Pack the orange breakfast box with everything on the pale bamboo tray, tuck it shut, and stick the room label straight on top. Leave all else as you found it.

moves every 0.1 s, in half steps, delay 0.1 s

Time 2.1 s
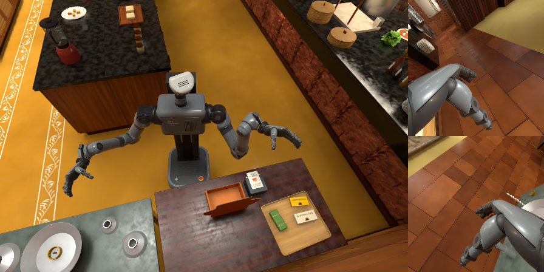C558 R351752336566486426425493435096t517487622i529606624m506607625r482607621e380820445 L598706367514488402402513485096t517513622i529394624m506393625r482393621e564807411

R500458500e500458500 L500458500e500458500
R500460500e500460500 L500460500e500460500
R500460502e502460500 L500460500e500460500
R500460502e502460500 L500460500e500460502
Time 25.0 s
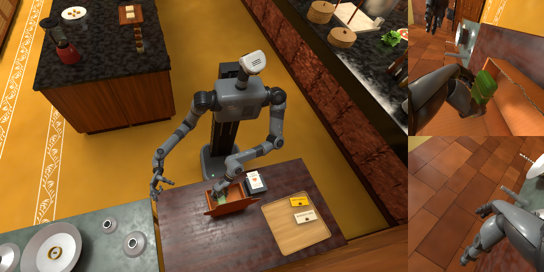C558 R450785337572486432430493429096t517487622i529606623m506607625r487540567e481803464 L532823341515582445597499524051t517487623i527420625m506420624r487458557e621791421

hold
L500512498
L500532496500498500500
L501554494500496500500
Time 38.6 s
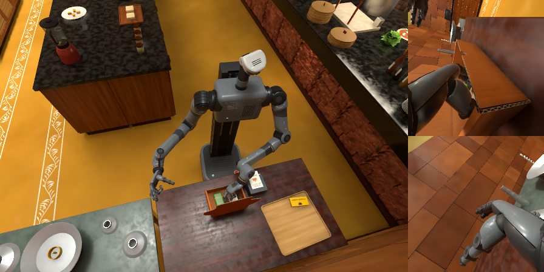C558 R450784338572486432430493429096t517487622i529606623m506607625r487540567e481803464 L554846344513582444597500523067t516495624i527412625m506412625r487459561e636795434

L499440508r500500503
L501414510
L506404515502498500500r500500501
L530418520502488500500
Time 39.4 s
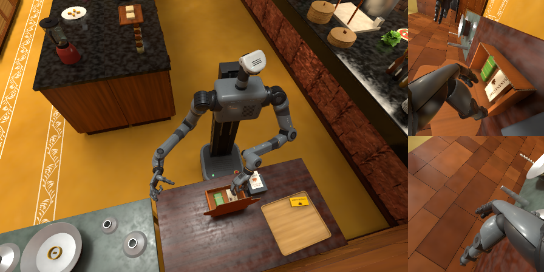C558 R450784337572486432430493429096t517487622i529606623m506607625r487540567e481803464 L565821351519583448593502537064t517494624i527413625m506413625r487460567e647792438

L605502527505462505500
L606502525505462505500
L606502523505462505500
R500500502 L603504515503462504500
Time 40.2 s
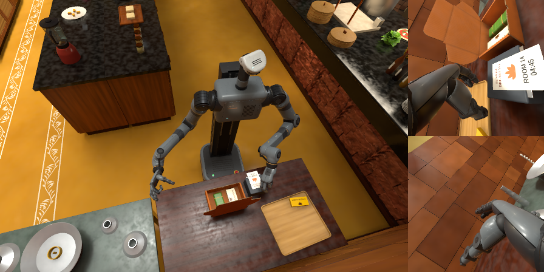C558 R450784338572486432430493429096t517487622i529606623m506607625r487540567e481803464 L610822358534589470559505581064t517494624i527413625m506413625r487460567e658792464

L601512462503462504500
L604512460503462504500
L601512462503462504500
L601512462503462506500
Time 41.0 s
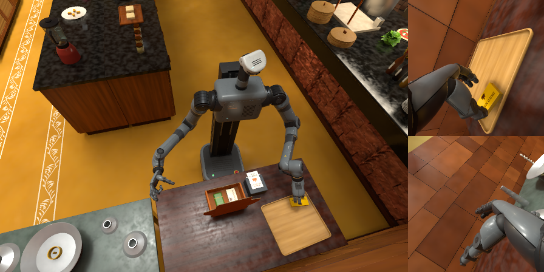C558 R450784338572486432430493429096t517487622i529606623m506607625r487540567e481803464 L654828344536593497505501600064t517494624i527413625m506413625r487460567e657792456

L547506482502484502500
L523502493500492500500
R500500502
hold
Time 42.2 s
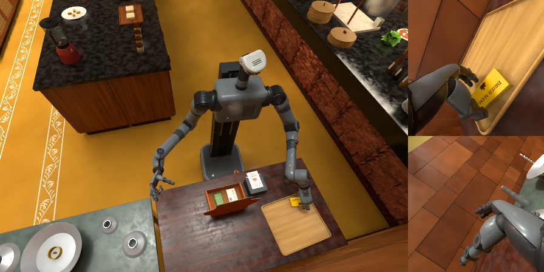C558 R451785338572486432430493429096t517487622i529606623m506607625r487540567e481803464 L667843339534594503491500600068t516495624i527411625m506411625r487460567e654792451

hold
hold
hold
Lt500495500i499506500m500506500
Lt500489500i499511500m500511500
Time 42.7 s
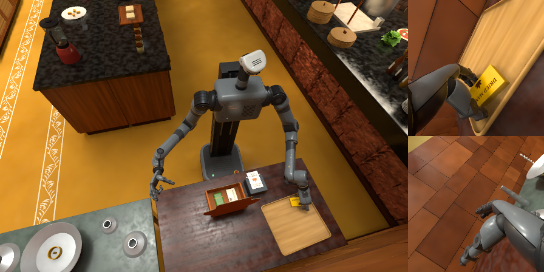C558 R450785338572486432430493429096t517487622i529606623m506607625r487540567e481803464 L667847340534594503491500600068t516495624i527411625m506411625r487460567e654793451

Lt500489500i499512500m500512500
Lt500489500i499512500m500512500
Lt500499500i500501500m500501500
Lt501490499i500503499m500503498r500500498
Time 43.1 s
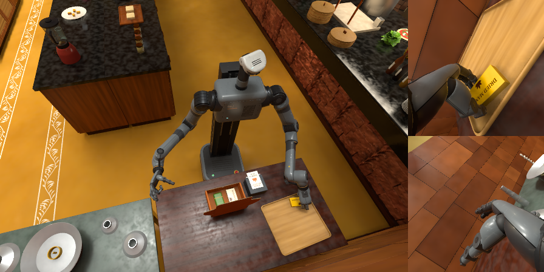C558 R450784338572486432430493429096t517487622i529606623m506607625r487540567e481803464 L667847339534594503491500600052t516489624i526421625m506421625r487460567e654793451

Lt502481498i500506499m500506498r500500497
Lt502479497i499508499m500508498
Lt501479497i499511499m500511498r500500497
Lm500512498r500500497
L500484500
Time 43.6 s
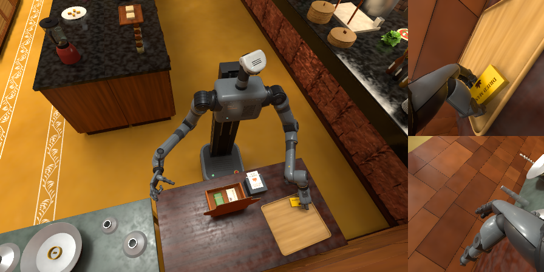C558 R450784338572486432430493429096t517487622i529606623m506607625r487540567e481803464 L667847340534594503491500600050t516487624i527420624m506420625r487459563e654793451

L500456500r500500497
L490430503500502500500
L475420509500506500500
L456430517500516498500r500499498
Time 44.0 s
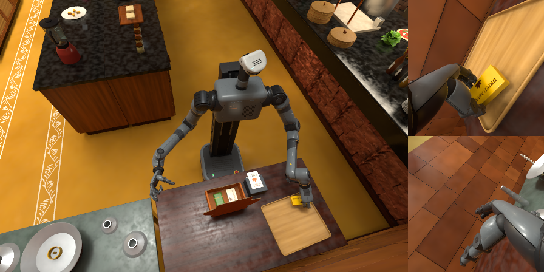C558 R451784337572486432430493429096t517487622i529606623m506607625r487540567e481803464 L666836340534594502492500600050t516487624i527421625m506421625r487459560e656792452

L439454525500528498500
L426476529500536500500
L418486530502538500500r500499498e517492528
L415490532502538500500e515492524
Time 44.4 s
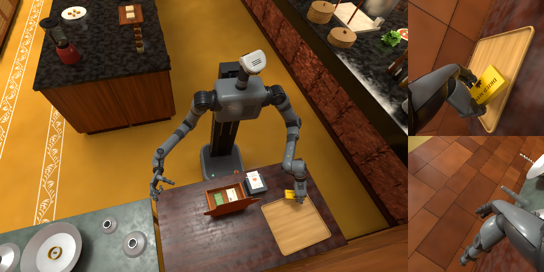C558 R451784338572486432430493429096t517487622i529606623m506607625r487540567e481803464 L650827346535594494517500598050t516487624i527421625m506421625r487458558e660790458

L413492532502538500500e511494522
L413490532500538500500e510494517
L412490531500538502500
L413490532502536502500
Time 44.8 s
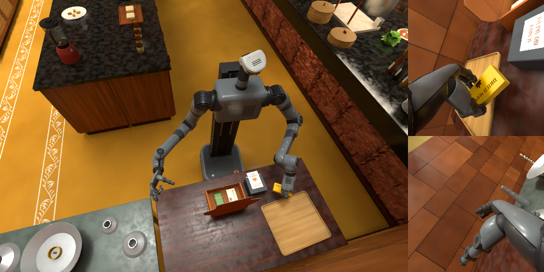C558 R450785338572486432430493429096t517487622i529606623m506607625r487540567e481803464 L633825352532593485541500591050t516487624i527421625m506421625r486458556e661789462

L415490532502536500500
L416490528500538500500
L415492522500538502500
L416492512502538502500
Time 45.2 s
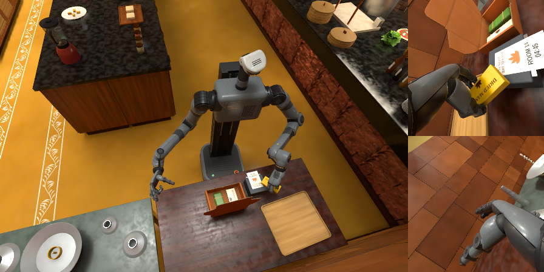C558 R450784338572486432430493429096t517487622i529606623m506607625r487540567e481803464 L612823358526594476567500574050t516487624i527421625m506421625r486458556e663788461

L417494502502538500500
L417496490500538500500
L416498478500536500500
L419498470502536500500
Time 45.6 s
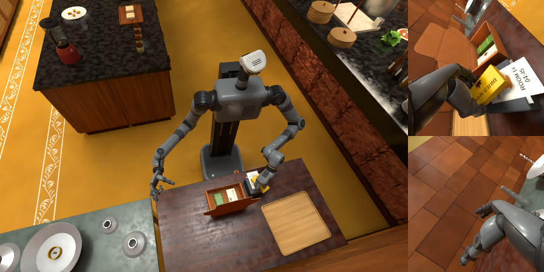C558 R451784338572486432430493429096t517487622i529606623m506607625r487540567e481803464 L596822357520594471583499555050t516487624i527421625m506421625r486458556e662787454

L418498464502538502500
L418500460500536502500
L416500460500532502500
L412502461500522502500
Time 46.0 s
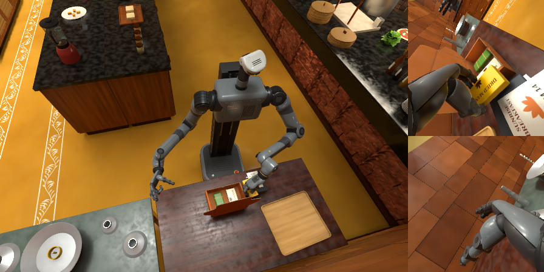C558 R451784338571486432430493429096t517487622i529606623m506607625r487540567e481803464 L578822349512594467595499531050t516487624i527421625m506421625r486458556e656786437

L404504462
L411504467
L429504473
L460504485
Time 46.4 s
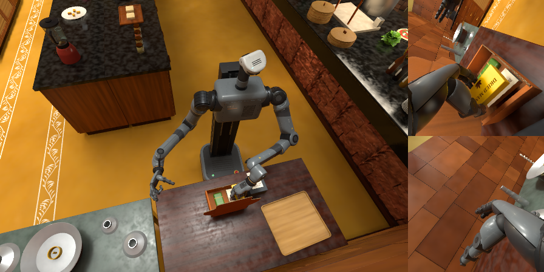C558 R450785337571486432430493429096t517487622i529606623m506607625r487540567e481803464 L559823341509594467597499524050t516487624i527421625m506421625r486458556e643785424

L485500494
hold
hold
hold
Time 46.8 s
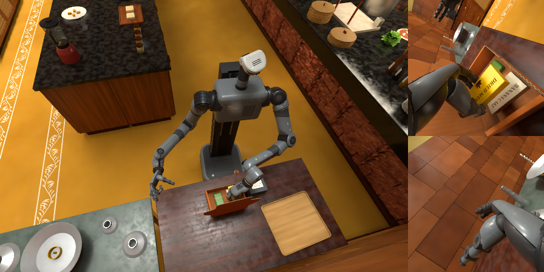C558 R451784338572486432430493429096t517487622i529606623m506607625r487540567e481803464 L555824340509594467597500524050t516487624i527421625m506421625r486458556e638785421

L499524494500502500500
L499550490
L499560492
L501558494
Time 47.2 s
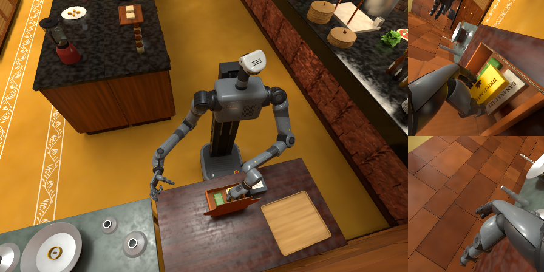C558 R450785338572486432430493429096t517487622i529606623m506607625r487540567e481803464 L555831339509594467597499523050t516487624i527421625m506421625r486458556e637786421

L502548498
L500536502
L500518500
R500500502 L500504500
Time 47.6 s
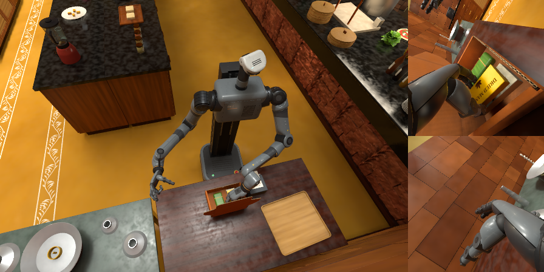C558 R450785338572486432430493429096t517487622i529606623m506607625r487540567e481803464 L555840338508594467597500523050t516487624i527421625m506421625r486458556e635788422

hold
hold
Lt503479497r500499500
L502500500
hold
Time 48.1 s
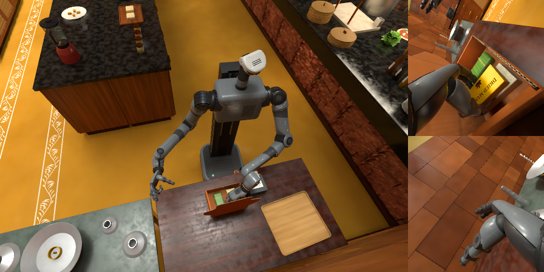C558 R450785338572486432430493429096t517487622i529606623m506607625r487540567e481803464 L555840338508594466597500523050t517487624i527421625m506421625r486457556e635788422

L502500500
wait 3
Lt500490499i500505500m500505499
L502496500t500501500i500501500m500501500
Li500499500m500499500
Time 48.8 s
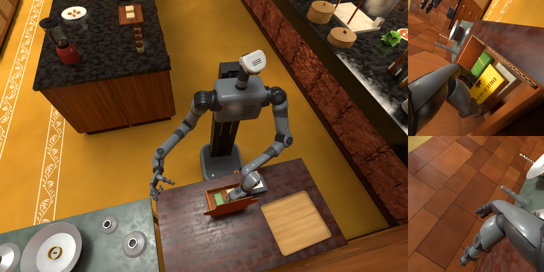C558 R450785338572486432430493429096t517487622i529606623m506607625r487540567e481803464 L555840338508594467597500523051t517488624i527420625m506420625r486457556e635788423

L500496500t500501500i500498500m500498500
Lt500501500i500497500m500497500
Lt500502500i500497500m500497500
Lt500505500i501495500m500494500r500502504
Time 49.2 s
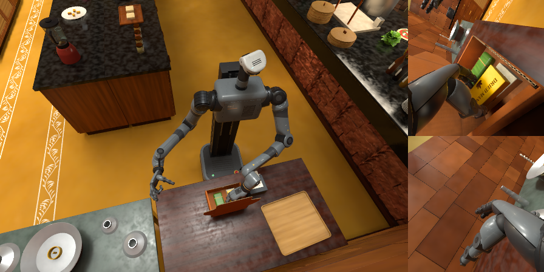C558 R450785338572486432430493429096t517487622i529606623m506607625r487540567e481803464 L555840338508594466597500523056t517490624i527418625m506418625r486457556e635788423

Lt500504500r500503506
Lr500502507
Lr500501506
Li500499500r500500504
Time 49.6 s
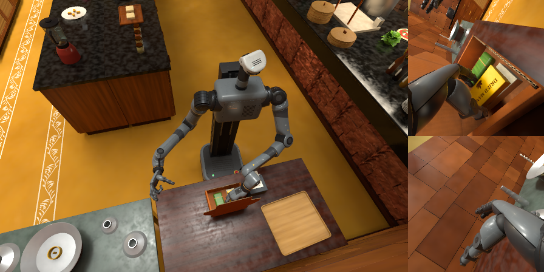C558 R450785338572486432430493429096t517487622i529606623m506607625r487540567e481803464 L555839338508594466597500523065t517494624i527413625m506413625r487460563e635788422

Lr500500503
L498500500
hold
hold
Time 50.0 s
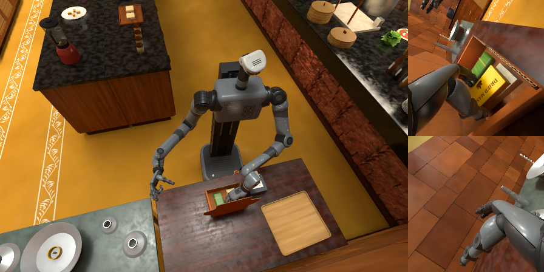C558 R450785338572486432430493429096t517487622i529606623m506607625r487540567e481803464 L555839338508594466597500523065t517495624i527413625m506413625r487460566e635788422

hold
R514500498503494506500t500505502i499495501m500494500 L499470506t500495500i500505500m500506500
R533502494504486513500t500511502i499489501m500489500 L499438510t500489500i499511500m500511500
R547502494506480519500t500511502i499489501m500488500 L496414514t500489500i499511500m500512500
R557504493507474523500t500511500i499488500m500488500 L494408515502496502500t500490500i499512500m500513500
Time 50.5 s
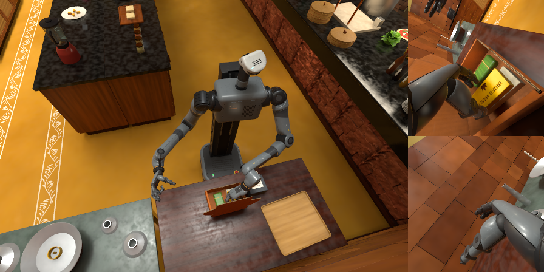C558 R454785337575490435434491425093t517492623i528600625m506602625r487540567e479803464 L555833339508594466597500523056t517490624i527417625m506418625r487460566e636787422

R560504491509472525500t500510500i499488500m500488500 L497422510507486509500t500490500m500506500
R562506491509474525500t500510500i499489500m500488500 L497442506510474515500t500491500i499506500m500506500
R562506489509474527500t500512500i499489500m500488500 L498452504512470518500t500499499m500503499
R562504489509472527500t500511500i499489500m500488500 L498452504512468518500t501490497i499508498m500509497r500500498e483516510
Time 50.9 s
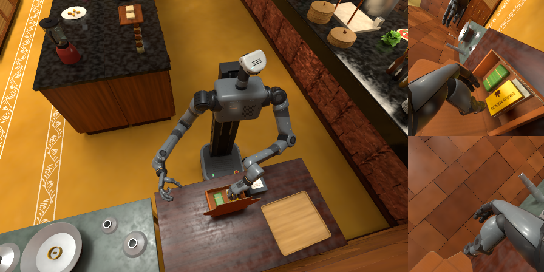C558 R467787336587508451452486413064t517505624i527585625m506586625r487540567e473800462 L554817341506595471594505533032t517478624i526429625m506429625r487460566e638786421

R560504485509472525500t500510500i499488500m500488500 L498452502512468516500t500500499i500501500m500501500r500500501
R557506481509472525500t500509500i499490500m500489500 L496454501510468515500t500490498i500504499m500504499r500500499
R554508474509472525500t500509500m500495500 L496452501510468517500t499503502i500498501m500497502r500500501
R552510470509474525500t500501499 L498454504510470517500t500498501i500502500m500501500
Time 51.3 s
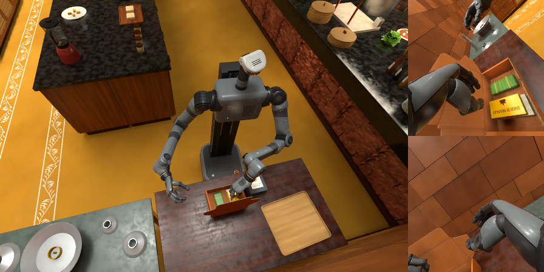C558 R480789333591528471474485405037t517518624i526571625m506572625r487540567e465797456 L553806342499598480582512555023t517473622i525433624m506434624r487460566e634789423

R551510464509474525500t501511497i499493498m500493498r500500498 L498452504512470518500t500504502i500498501m500498501
R547512459509474527500t500503500i500499500m500498500r500500499 L498452504512470518500
R546512455509474527500t500507499i500497499m500497499 L498454502510470517500t500502500i500498500
R542514453509474525500t501514497i500494499m500494498r500500497 L498456500510468515500m500499500
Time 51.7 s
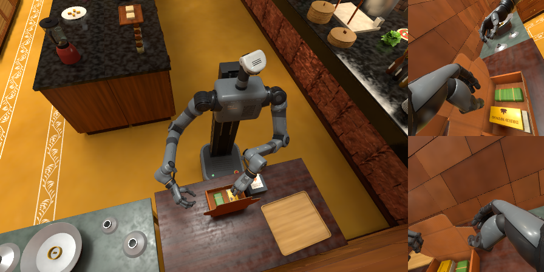C558 R492792325587549494499489401023t517526623i525566624m506566624r487540566e458790438 L552794343488599488563517576025t517474624i525432625m506433625r487460567e629791424

R540514451509474525500t499500500i500501500m500501500r500500501 L500458498510468515500e479500493
R538512452507474525500t499495501i500504501m500503501 L501458494510470517500e496488485
R531510461506480521500 L501462490512470518500e496486481
R522506472504488515500t500496501 L502464486512470518500e496484479
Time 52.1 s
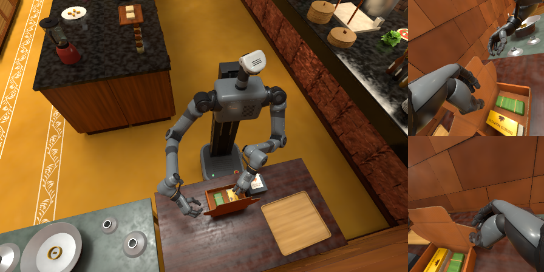C558 R500795316577562512518496402019t517530622i525565624m506566624r487540566e459784423 L552786343480598491544517588026t517475624i525432625m506432625r487460567e627791422

R510502487 L500466484510468517500e499482478
R502500498500498502500 L500466480510468517500e494484479
L503472476510470515500e499480476
L504472470510470517500e497478475
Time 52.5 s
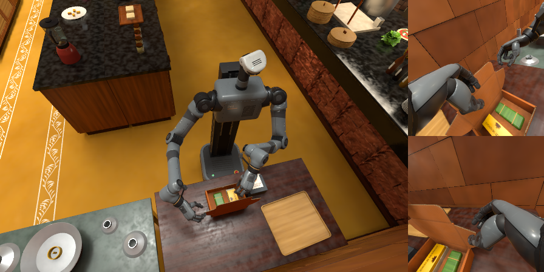C558 R502796313572567518524500403026t517526623i525568625m506568624r487540567e460780416 L552779339469595493520513597026t517475623i525432625m506432625r487460567e626787418

L506478465510470517500e495480477
R502498498 L509480463512468518500e499476476
L509482461512468518500e497476477
L507482461510470515500e496476479
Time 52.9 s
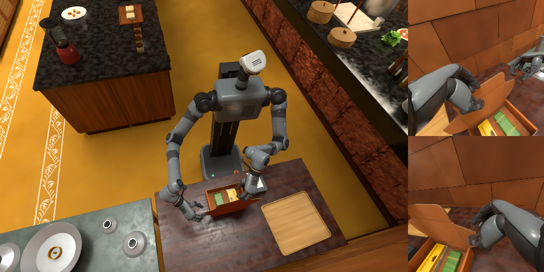C558 R502796313572567518524500403026t517526623i525568625m506568624r487540567e460781416 L552774332459591493495506600026t517475623i525432625m506432625r487460567e625782413

L504486470507478511500e500478482
L504490480503484508500e504484486
L503496490e503492494
hold
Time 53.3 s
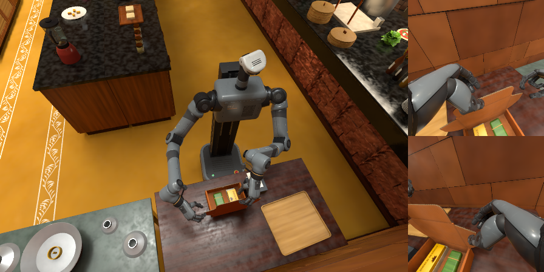C558 R502796313572567518524500403026t517526623i525568625m506568624r487540567e460781416 L553771325452587490478499597026t517475623i525432625m506432625r487460567e625778409

L500500500500500500500
hold
L498502500
L491516495
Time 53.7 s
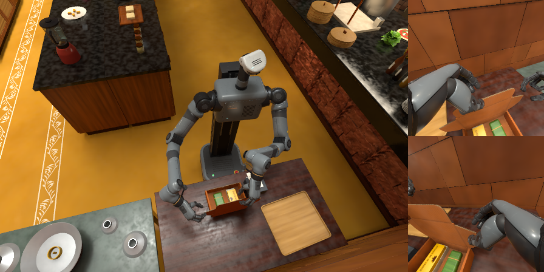C558 R502796313572567518524500403026t517526623i525568625m506568624r487540567e460780416 L553771324451587490476498597026t517475623i525432625m506432625r487460567e625777408

L481532492502502500500
L477540493
L474542495e502502502
L478540495e512494497
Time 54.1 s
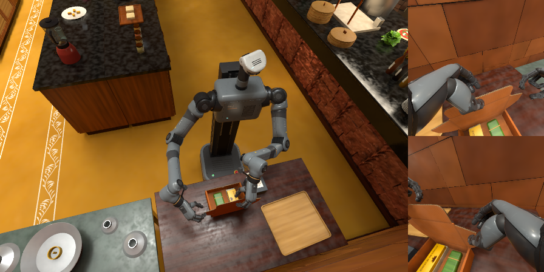C558 R502796313572567518524500403026t517526623i525568625m506568624r487540567e460780416 L549778323451587491478497597026t517475623i525432625m506432625r487460567e623778409

L484532496e508496497
L490518499
L496508500
hold
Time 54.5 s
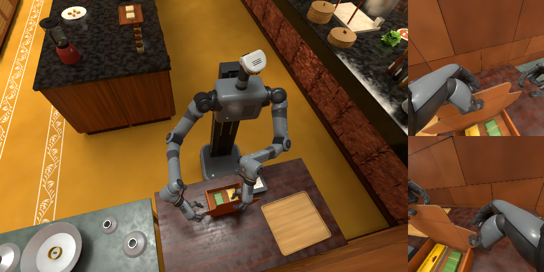C558 R503796313572567518524500403026t517526623i525568625m506568624r487540567e460781416 L546782322452587491477498597026t517475623i525432625m506432625r487460565e625777408

R498502500 Lr500500503
Lt500497500i500502500m500503500
L498506500500500502500t500495500i500505500m500505500r500500502
Lm500505500
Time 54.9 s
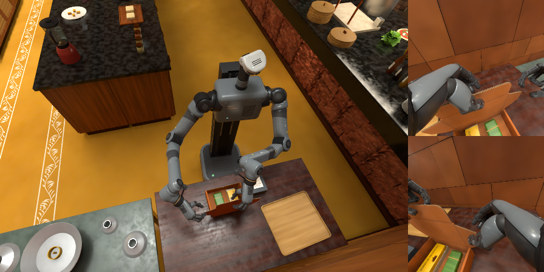C558 R502796313572567518524500403026t517526623i525568625m506568624r487540567e460781417 L546782322452587491477498597022t517472624i525434625m506434625r487460565e624777408

Lt500496500i500505500m500505500
Lt500496500i500505500m500505500
Lt500496500i500505500m500505500
Lt500496500i500505500m500505500
